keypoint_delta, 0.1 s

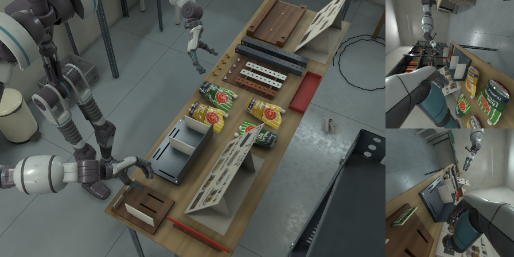R -214 1377 749, 62 74 -25, 49 -11 86, 33, tips 21 31 153, 30 85 155, 6 85 154. L 62 1294 1358, 66 65 -39, 50 1 87, 119, tips 21 14 152, 30 -130 154, 6 -130 154. Base. Camera 1499, -1 81 59, 100 1 0

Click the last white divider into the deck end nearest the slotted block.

R474506454500497492505497500t500500500i500500500m500500500 L500500500500500500500500500i500500500m500500500 B500500500
